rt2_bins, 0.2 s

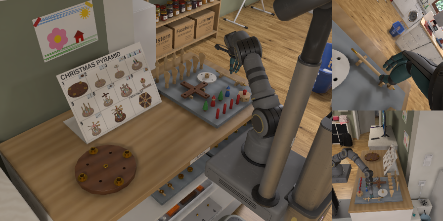R 473 -371 82, -1 17 -98, 3 -98 -17, 21, tips 13 23 104, 20 56 106, 5 56 105. Base. Camera -308 861 971, 56 -54 -63, -69 -72 1

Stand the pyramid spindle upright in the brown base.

0 128 128 127 128 128 128 186 128 128 128 128 128 128 128 128 128 128 128 128
